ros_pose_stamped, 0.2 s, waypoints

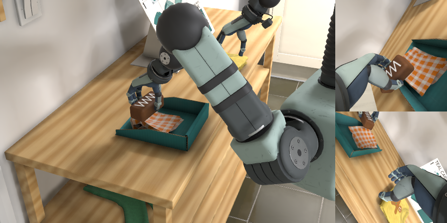R 438 -232 948, -1 0 -100, 87 49 0, 46, tips 13 10 105, 18 69 105, 3 69 105, -10 69 102. L 497 96 899, 0 0 -100, -100 -6 0, 44, tips 13 -11 105, 18 -67 105, 4 -67 105, -11 -67 102. Base. Camera -174 835 1502, 53 -66 -53, -78 -62 -2
right_pose: {position: {x: 0.4384, y: -0.2322, z: 0.9476}, orientation: {x: -0.503, y: -0.864, z: 0.000, w: 0.004}}
right_gripper: {position: 0.0458}
right_thumb: {thumb_x: 0.0126, thumb_y: 0.0103, thumb_z: 0.1047}
right_index: {index_x: 0.0176, index_y: 0.0687, index_z: 0.1051}
right_middle: {middle_x: 0.0035, middle_y: 0.0687, middle_z: 0.1053}
right_ring: {ring_x: -0.0102, ring_y: 0.0690, ring_z: 0.1022}
left_pose: {position: {x: 0.4969, y: 0.0959, z: 0.8990}, orientation: {x: 0.727, y: -0.687, z: 0.000, w: 0.001}}
left_gripper: {position: 0.0438}
left_thumb: {thumb_x: 0.0127, thumb_y: -0.0110, thumb_z: 0.1047}
left_index: {index_x: 0.0179, index_y: -0.0674, index_z: 0.1050}
left_middle: {middle_x: 0.0036, middle_y: -0.0673, middle_z: 0.1053}
left_ring: {ring_x: -0.0109, ring_y: -0.0673, ring_z: 0.1025}
base: {forward: 0.0000, left: 0.0000, turn_left: 0.000}

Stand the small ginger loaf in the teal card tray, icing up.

right_pose: {position: {x: 0.4386, y: -0.2322, z: 0.9476}, orientation: {x: -0.503, y: -0.864, z: 0.000, w: 0.004}}
right_thumb: {thumb_x: 0.0131, thumb_y: 0.0103, thumb_z: 0.1038}
right_index: {index_x: 0.0176, index_y: 0.0692, index_z: 0.1051}
right_middle: {middle_x: 0.0034, middle_y: 0.0692, middle_z: 0.1053}
right_ring: {ring_x: -0.0102, ring_y: 0.0689, ring_z: 0.1022}
left_pose: {position: {x: 0.5121, y: 0.0508, z: 0.8873}, orientation: {x: 0.795, y: -0.607, z: 0.000, w: 0.005}}
left_gripper: {position: 0.0289}
left_thumb: {thumb_x: 0.0127, thumb_y: -0.0170, thumb_z: 0.1037}
left_index: {index_x: 0.0179, index_y: -0.0644, index_z: 0.1050}
left_middle: {middle_x: 0.0037, middle_y: -0.0643, middle_z: 0.1043}
left_ring: {ring_x: -0.0099, ring_y: -0.0653, ring_z: 0.1015}
base: {forward: 0.0000, left: 0.0001, turn_left: 0.000}
